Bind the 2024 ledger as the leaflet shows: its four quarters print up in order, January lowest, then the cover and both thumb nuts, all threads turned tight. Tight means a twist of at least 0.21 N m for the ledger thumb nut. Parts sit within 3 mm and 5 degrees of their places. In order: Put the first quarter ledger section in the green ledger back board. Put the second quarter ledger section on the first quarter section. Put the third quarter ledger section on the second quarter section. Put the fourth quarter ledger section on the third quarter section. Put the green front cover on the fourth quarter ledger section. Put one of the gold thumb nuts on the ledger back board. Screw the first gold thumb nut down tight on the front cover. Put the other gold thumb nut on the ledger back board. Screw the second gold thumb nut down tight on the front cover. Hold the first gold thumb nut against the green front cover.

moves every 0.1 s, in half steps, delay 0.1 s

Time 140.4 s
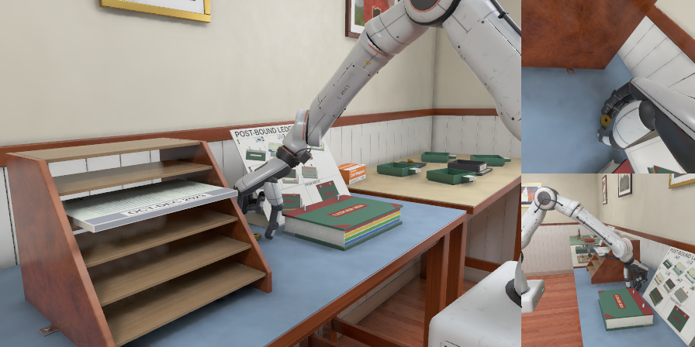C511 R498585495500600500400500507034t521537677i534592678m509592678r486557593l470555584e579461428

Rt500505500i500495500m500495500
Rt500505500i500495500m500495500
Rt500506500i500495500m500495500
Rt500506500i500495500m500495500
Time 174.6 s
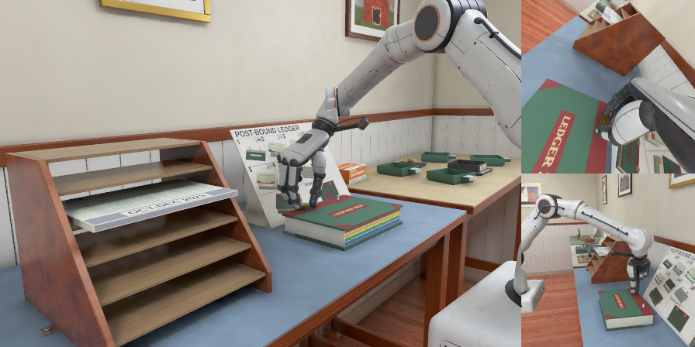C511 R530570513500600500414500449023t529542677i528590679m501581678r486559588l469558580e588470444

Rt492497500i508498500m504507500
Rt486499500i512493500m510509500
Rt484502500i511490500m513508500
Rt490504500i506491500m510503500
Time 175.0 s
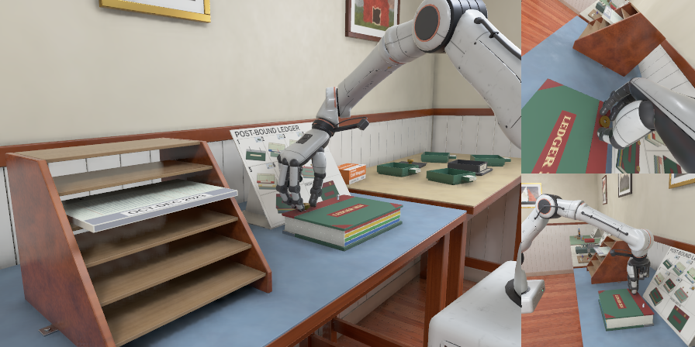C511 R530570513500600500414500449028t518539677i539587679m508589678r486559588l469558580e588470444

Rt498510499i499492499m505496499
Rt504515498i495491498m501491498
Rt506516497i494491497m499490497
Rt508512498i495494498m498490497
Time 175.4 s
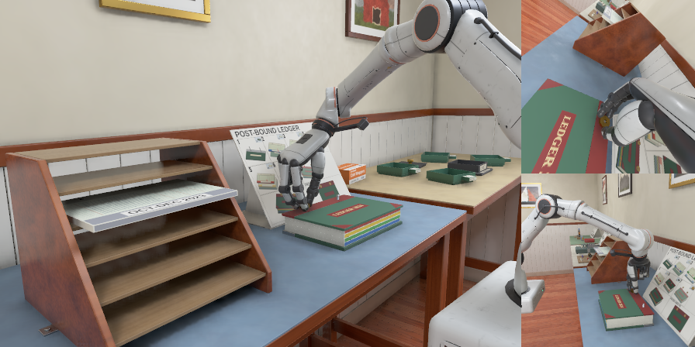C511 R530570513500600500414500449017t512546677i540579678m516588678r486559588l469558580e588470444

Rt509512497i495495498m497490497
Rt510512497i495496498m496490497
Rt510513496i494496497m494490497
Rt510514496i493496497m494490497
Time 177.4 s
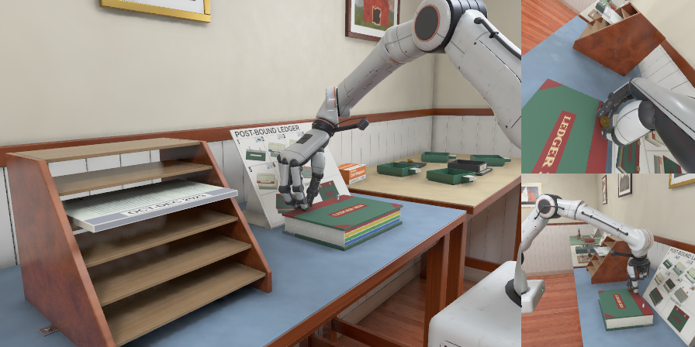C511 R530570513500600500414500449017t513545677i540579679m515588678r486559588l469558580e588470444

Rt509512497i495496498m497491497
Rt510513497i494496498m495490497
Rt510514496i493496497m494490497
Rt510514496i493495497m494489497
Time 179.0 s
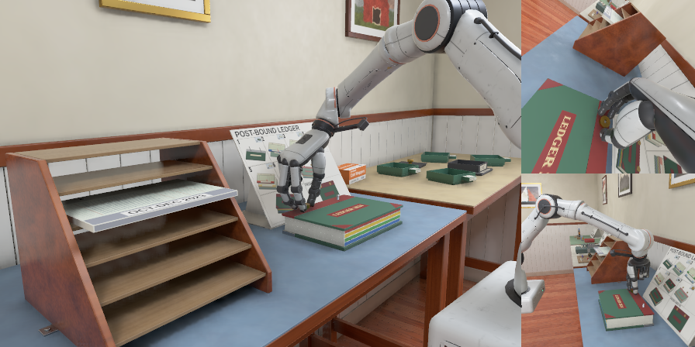C511 R530570513500600500414500449026t512541677i543583679m513591678r486559588l469558580e588470444

Rt505516498i494491498m500490498
Rt509514498i494493499m499489498
Ri495494498
Rt509512497i495495498m497491497
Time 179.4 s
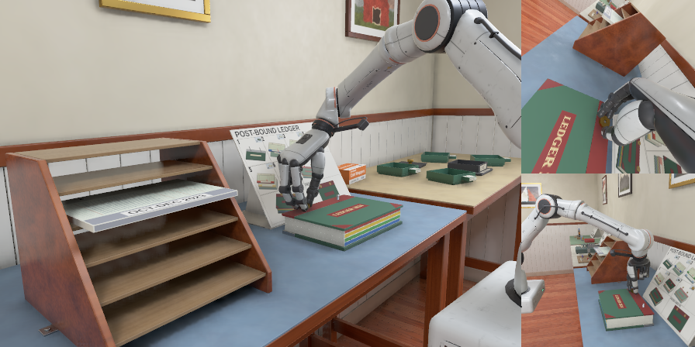C511 R530570513500600500414500449017t513545677i540579679m516587678r486559588l469558580e588470444

Rt509513497i495496498m495491497
Rt510514496i494496497m494490497
Rt511514496i493496497m494490497
Rt510515496i493495497m495489497
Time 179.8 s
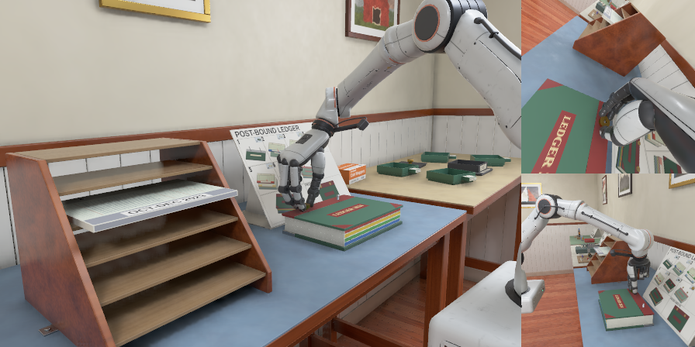C511 R530570513500600500414500449019t518544677i536584679m511585678r486559588l469558580e588470444

Rt509516495i493494497m496489497
Rt507516496m497490498
Rt503501500i497500500m497498501
Rt502498500i499502500m497501501
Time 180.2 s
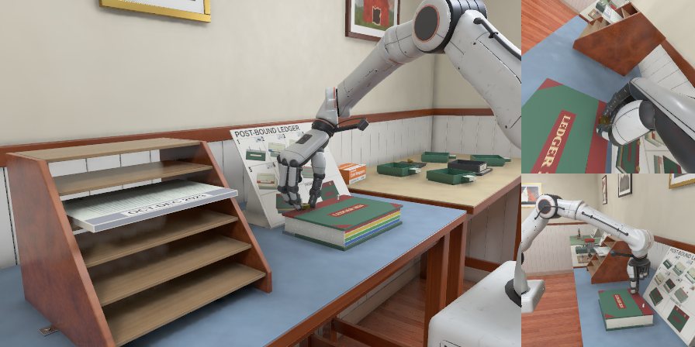C511 R529570514500600500414500449018t528545677i528588679m505579678r486559588l469558580e588471444

Rt502496500i501504500m496503500
Rt500496499i503502499m498504499
Rt493497500i508499500m503507500
Rt487499500i511494500m509509500
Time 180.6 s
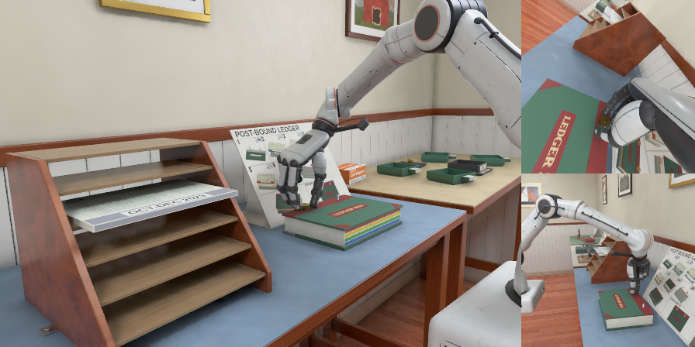C511 R530570513500600500414500449025t529540677i530591678m501582677r486559588l469558580e588470444

Rt484501500i512491500m512509500
Rt489503500i507491500m510505500
Rt496508499i501492499m506498499
Rt503514498i495491498m502492498
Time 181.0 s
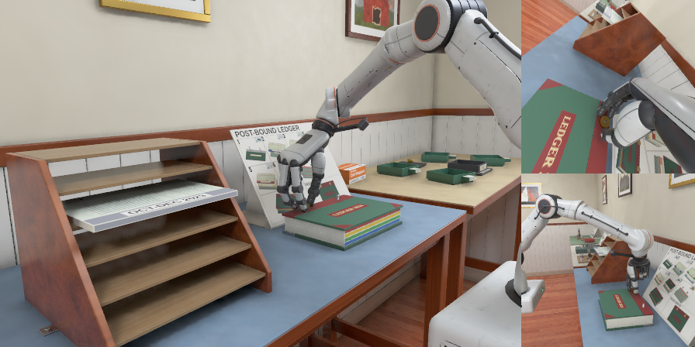C511 R530570513500600500414500449024t512541677i543581679m514592678r486559588l469558580e588470444

Rt506517497i493491498m499489498
Rt508513498i495495499m498491498
Rt509512497i495495498
Rt509512497i495496498m496491497
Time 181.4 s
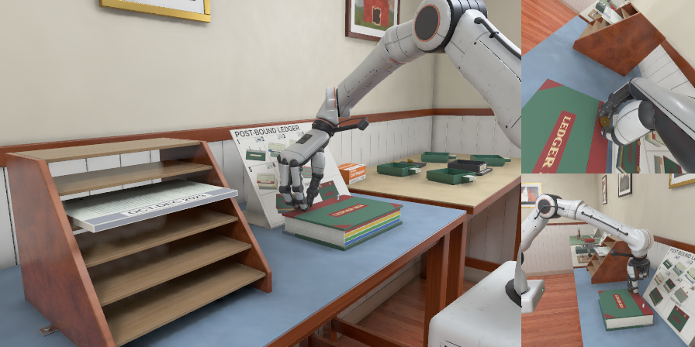C511 R530570513500600500414500449017t513545677i539579679m516587678r486559588l469558580e588470444

Rt510513496i494496497m495490497
Rt510514496i494496497m494490497
Rt510515496i493496497m494489497
Rt509516496i493495498m495489498
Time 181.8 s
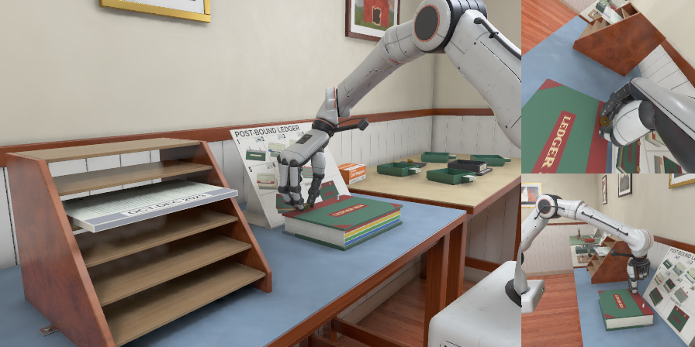C511 R530570513500600500414500449020t521543677i533585679m509584677r486559588l469558580e588471444

Rt508516496m497489498
Ri496492497m498490497
Rt502500499i498501499m497500500
Rt502496499i500504499m495503500
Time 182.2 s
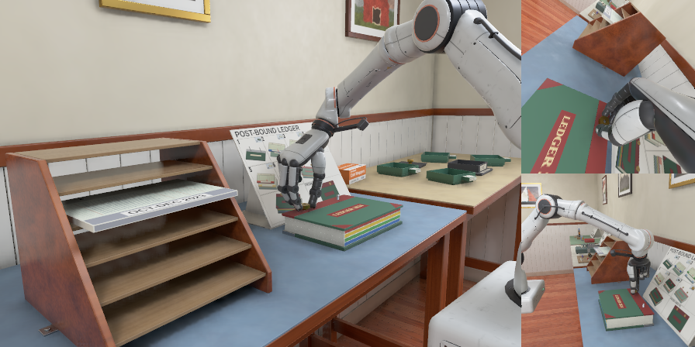C511 R529570514500600500414500449017t528544677i528588679m504578677r486559588l469558580e588471444

Rt501496500i502503500m496505501
Rt496496500i506500500m500507500
Rt489498500i510496500m507508500
Rt484500500i512492500m512509500
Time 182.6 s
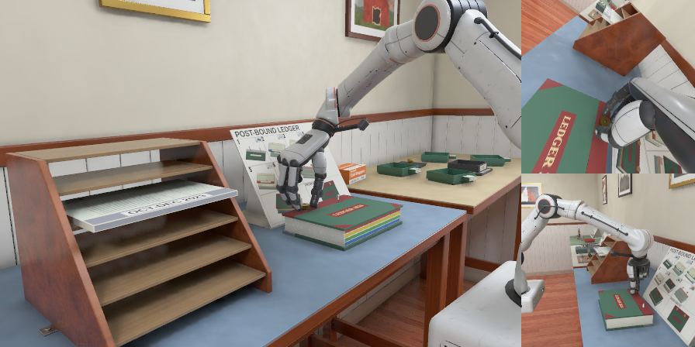C511 R530570513500600500414500449026t527540677i532591679m502584678r486559588l469558580e588470444

Rt486502500i510491500m512507500
Rt493506500i503492500m508501500
Rt501512499i497491499m503494499
Rt505516498i493491498m500489498
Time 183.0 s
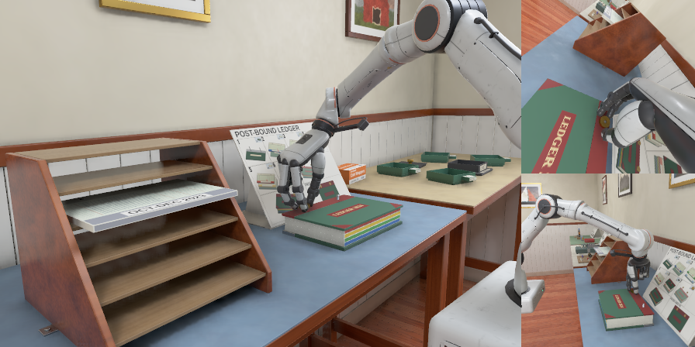C511 R530570513500600500414500449021t511543677i542580679m515591678r486559588l469558580e588470444

Rt508513498i495494498m498489497
Rt509512497
Rt509512497i496496498m497491497
Rt509513496i495496497m495491497
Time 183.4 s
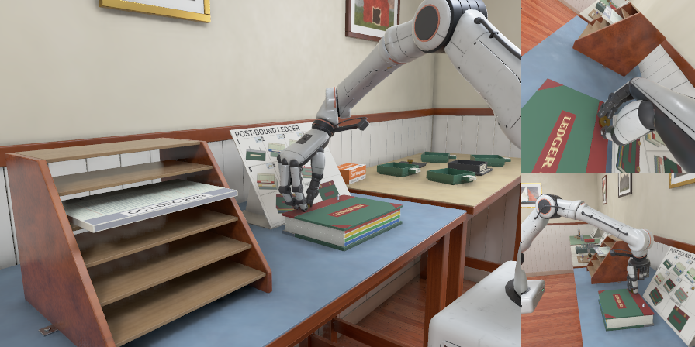C511 R530570513500600500414500449017t515545677i539580679m515587678r486559588l469558580e588471444

Rt510513496i493496497m494490497
Rt510514496i493496497m494489497
Rt510515496i493495498m495489498
Rt508516496i494494498m496489498
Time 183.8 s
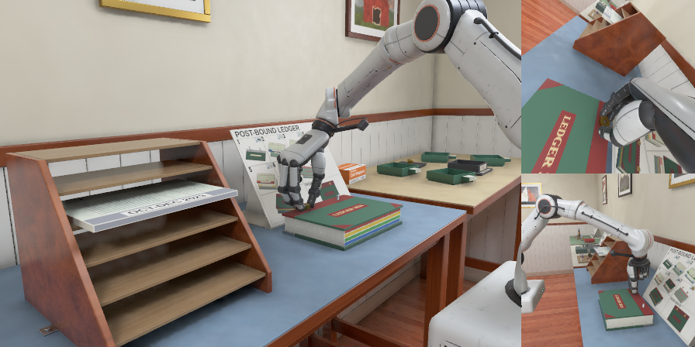C511 R530570513500600500414500449019t521544677i533585679m509583678r486559588l469558580e588471444

Rt507516496i495493498
Rt504501500i497501500m497499500
Rt503498499i500503499m496502500
Rt502496499i501504499m495503500
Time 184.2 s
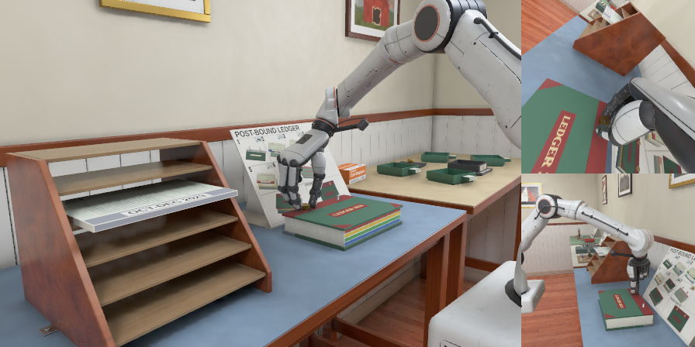C511 R530570514500600500414500449021t528543677i528589679m503580678r486559588l469558580e588470444

Rt499497499i504502499m498505500
Rt492497500i508498500m504507500
Rt486499500i512493500m511509500
Rt484501500i511490500m513508500
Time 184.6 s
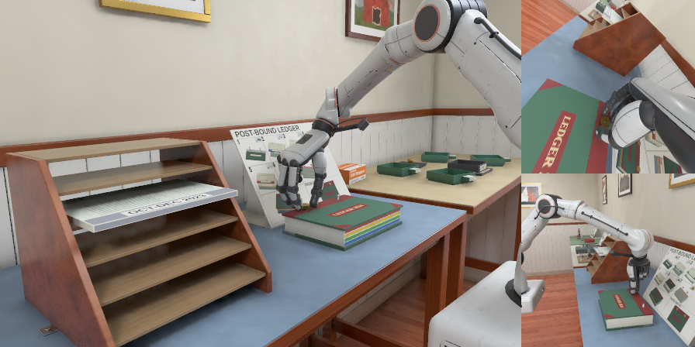C511 R530570513500600500414500449027t524539676i534590678m503586678r486559588l469558580e588470444

Rt490504500i506491500m510503500
Rt498510499i499492499m505497499
Rt504515498i495491498m501491498
Rt506516498i494492498m499490498
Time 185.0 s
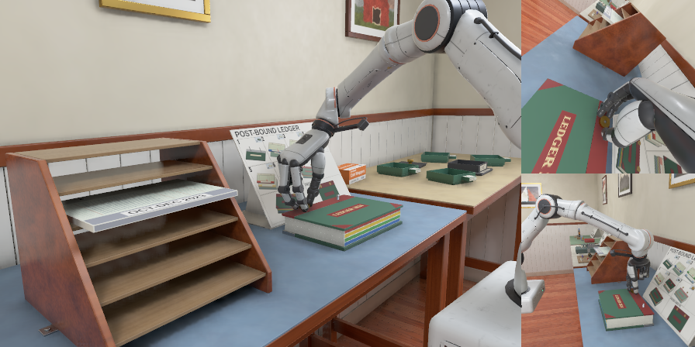C511 R530570513500600500414500449018t512545676i541579678m516589677r486559588l469558580e588470444

Rt508512498i495495498m498490497
Rt509512497m497491497
Rt510512497i495496498m496490497
Rt510513497i494496498m494490497
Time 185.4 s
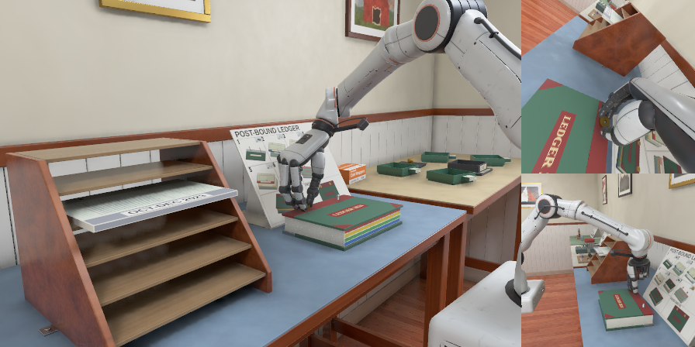C511 R530570513500600500414500449018t516545677i538581678m515587678r486559588l469558580e588470444

Rt510514496i493496497m494490497
Rt509515496i493496497m494489497
Rt508515495i493495497m495489497
Rt507516496i494494498m497489498
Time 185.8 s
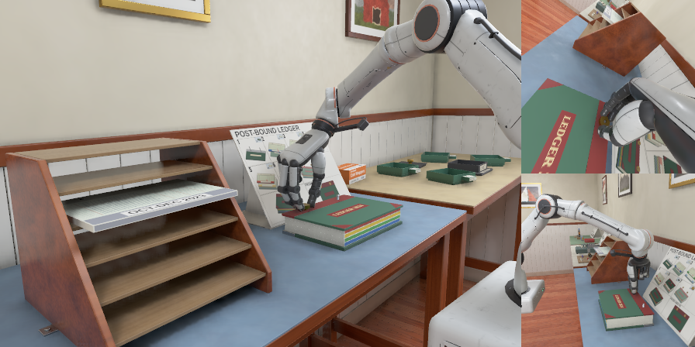C511 R530570514500600500414500449019t523544677i532586678m508583678r486559588l469558580e588471444

hold
Rt502499500i499502500m497500500
Rt502496500i501504500m495503500
Rt500495500i503503500m496504500
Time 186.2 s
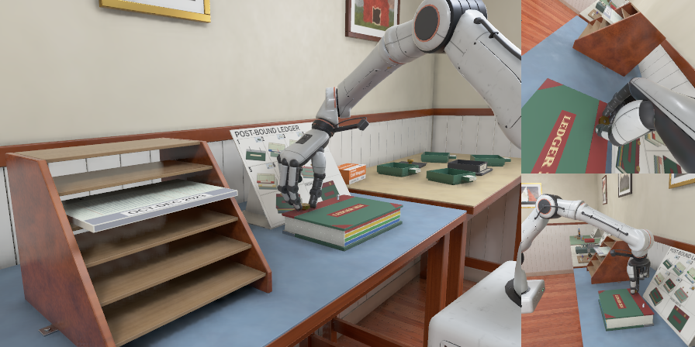C511 R530570514500600500414500449020t528543677i527589679m504580678r486559588l469558580e588470444

Rt495496499i507500499m501506500
Rt488498500i511495500m508508500
Rt484501500i512491500m513509500
Rt487503500i508491500m511506500
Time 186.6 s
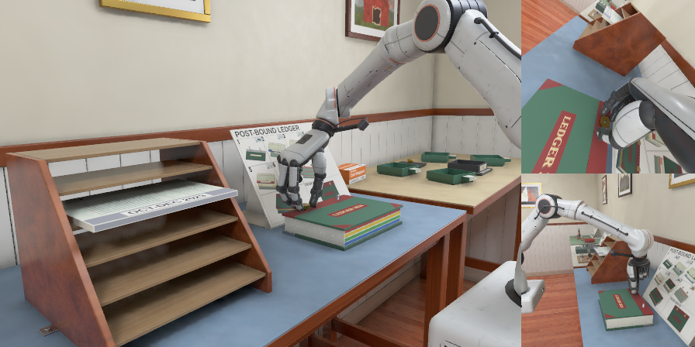C511 R530570513500600500414500449028t521539677i537588679m506588678r486559588l469558580e588470444

Rt495507499i502492499m507499499
Rt502513498i496492498m502493498
Rt505516497i494491498m499490498
Rt508513498i495494499m498490498
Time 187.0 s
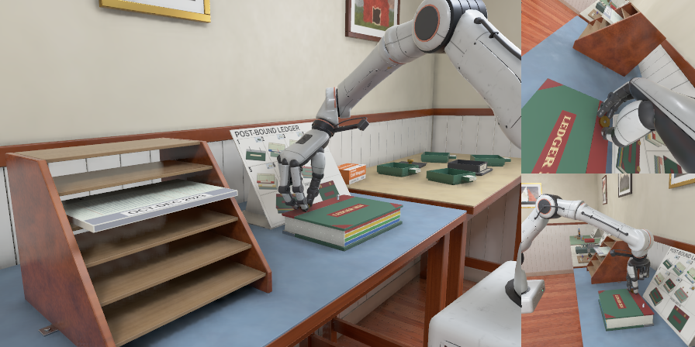C511 R530570513500600500414500449017t512545676i541579678m516588677r486559588l469558580e588470444

Rt509512498
Rt510513497i495496498m497491497
R502500498t509513497i494496497m495491497
Rt510514496i493496497m494490497
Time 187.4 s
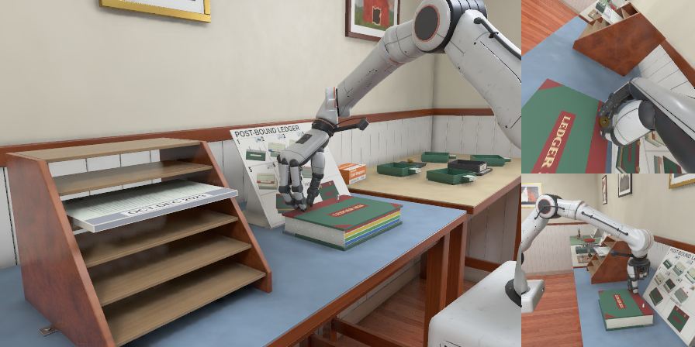C511 R529570513500600500414500449019t517544677i537582679m513586678r486559588l469558580e588471444

R502500498t510515496i493496497m494489497
Rt509515496i493495498m495489498
Rt507516496i494494498m496489498
Rt505516495i495493497m498490497
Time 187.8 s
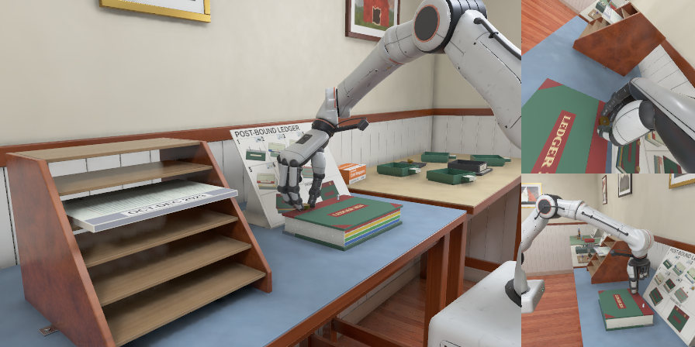C511 R529570514500600500414500449018t526544677i530587679m506580678r486559588l469558580e588471444

Rt502500499i498501499m498499500
Rt502497499i500503499m496502500
Rt501496500i502504500m496503500
Rt498496500i505501500m499505500
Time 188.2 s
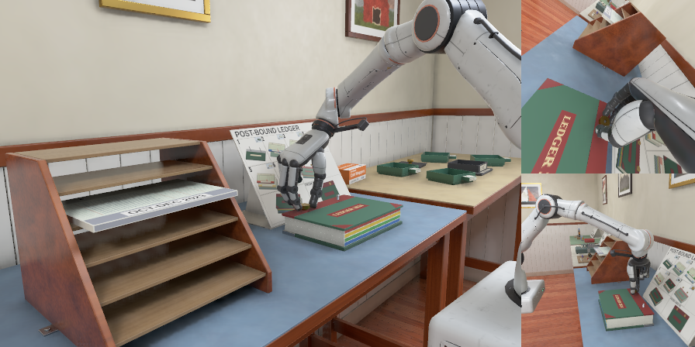C511 R530570513500600500414500449022t529542676i528590678m501581678r486559588l469558580e588471444

Rt491497500i509497500m506508500
Rt485499500i512492500m511510500
Rt484501500i510491500m512508500
Rt491505500i505492500m508502500
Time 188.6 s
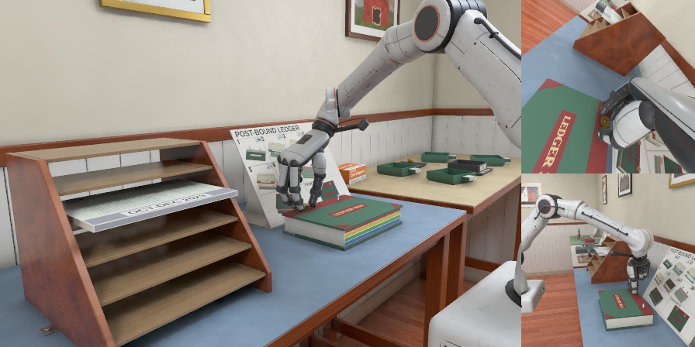C511 R530570513500600500414500449027t517539677i540586679m509590678r486559588l469558580e588471444

Rt499511499i498492499m504495499
Rt505516498i494491498m500490498
Rt509514498m499489497
Ri495494498
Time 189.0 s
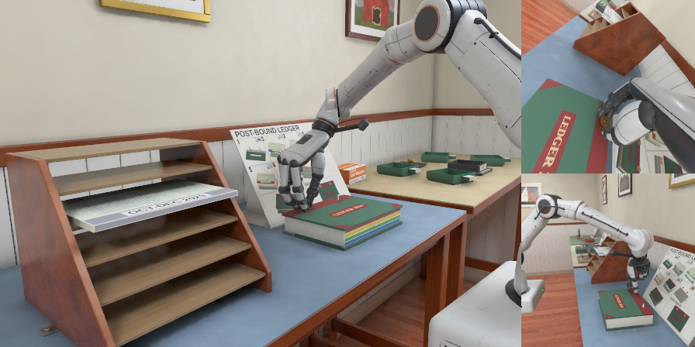C511 R530570513500600500414500449017t512546677i540579679m515588677r486559588l469558580e588471444

Rt509512497i495495498m497491497
Rt509513497i494496498m495491498
Rt510513496i494496497m494490497
Rt511514496i493495497m494490497
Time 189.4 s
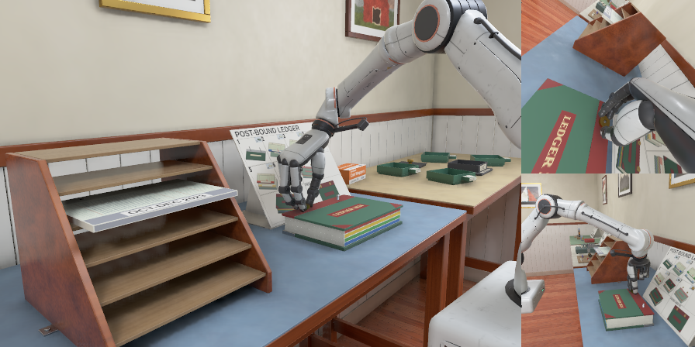C511 R530570513500600500414500449019t516544677i537583679m513586678r486559588l469558580e588471444

Rt510515496i493495497m495489497
Rt509515496i493494497m496489498
Rt507516496i495493497
Rt503501500i497500500m497498501
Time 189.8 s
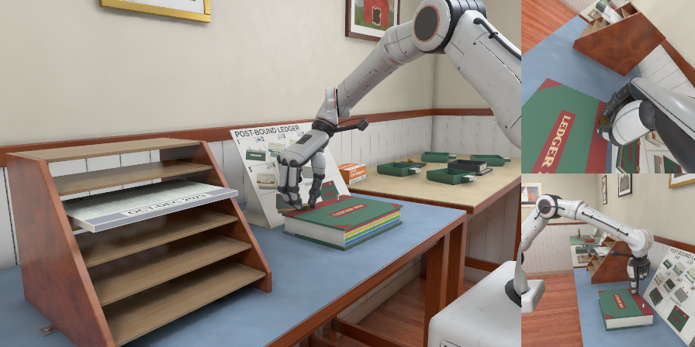C511 R529570514500600500414500449018t527544677i529588679m505579678r486559588l469558580e588471444

Rt502498500i499502500m496501500
Rt502496500i501504500m495503500
Rt500496499i503502499m498504499
Rt493496500i508499500m503507500
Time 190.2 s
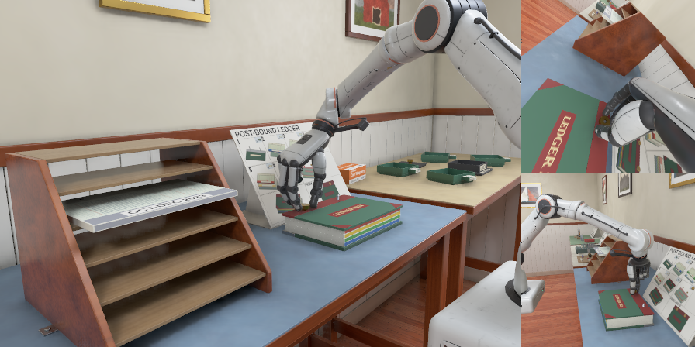C511 R530570513500600500414500449023t529542677i528591679m501581678r486559588l469558580e588471444

Rt486498500i511494500m509509500
Rt484501500i512491500m513509501
Rt489504499i507491499m510504500
Rt497509499i501492499m506498499
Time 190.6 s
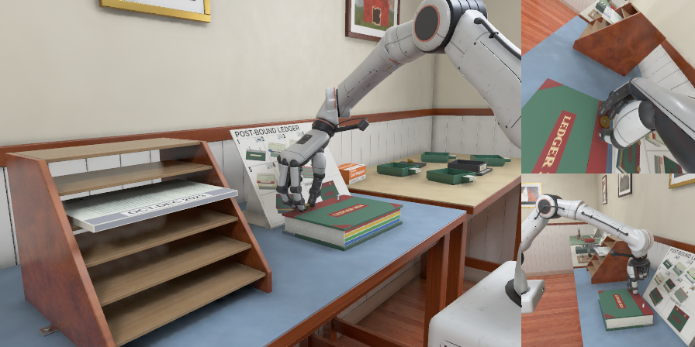C511 R530570513500600500414500449027t514540677i542584679m512591678r486559588l469558580e588471444

Rt503514498i495491498m501492498
Rt505516498i493491498m499490498
Rt508512498i495494499m498490498
Rt509512498i495495499
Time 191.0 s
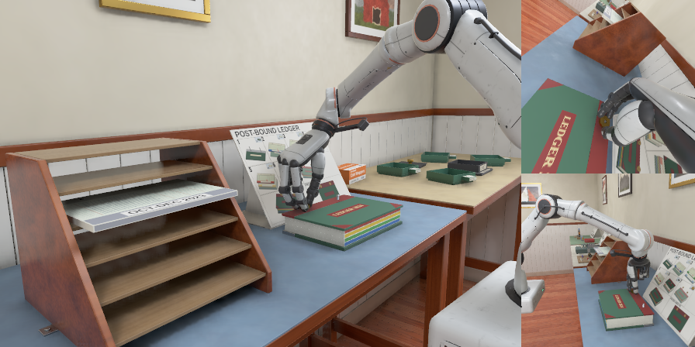C511 R530570513500600500414500449017t513546677i539579679m515587678r486559588l469558580e588470444

Rt509512497i495496498m496491497
Rt510513496i494496497m495490497
Rt510514496i494496497m494490497
Rt510515496i493495497m495489497
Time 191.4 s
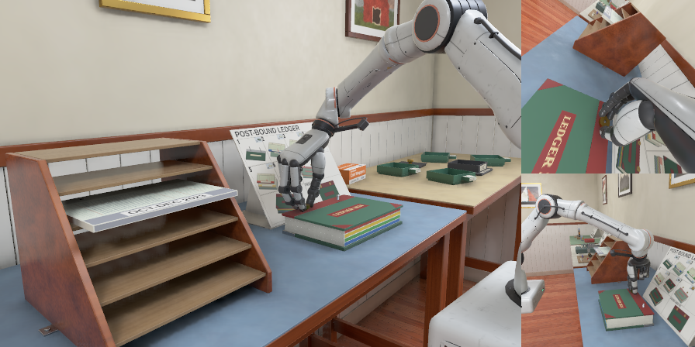C511 R530570513500600500414500449019t518544677i536583679m512585678r486559588l469558580e588471444

Rt509515496i493495497m495489497
Ri494493497m497489497
Rt506516495i496492497m498490497
Rt503499500i498501500m497500501
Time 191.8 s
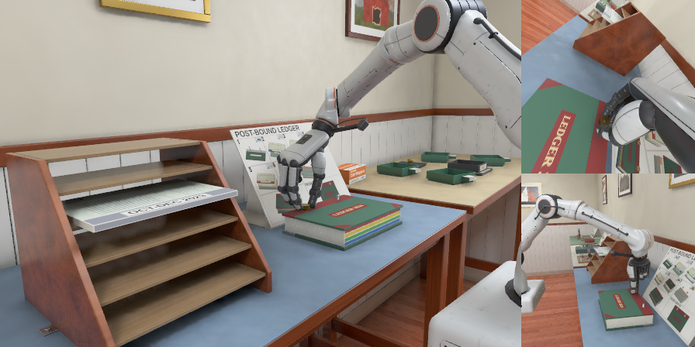C511 R530570514500600500414500449018t527544677i529588679m505579677r486559588l469558580e588471444

Rt502496500i500503500m495503501
Ri502503500m496505501
Rt496496500i506500500m500507500
Rt489498500i510496500m507508500
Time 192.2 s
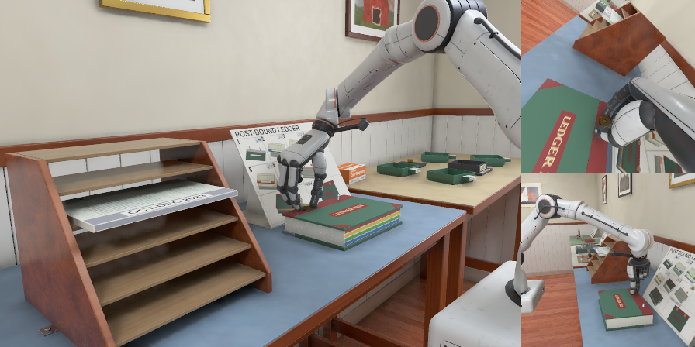C511 R530570513500600500414500449024t529541677i529591679m500582678r486559588l469558580e588471444

Rt484500500i512492500m512509500
Rt486501500i510491500m512507500
Rt493506499i503492499m508501499
Rt501512498i497492498m503494498
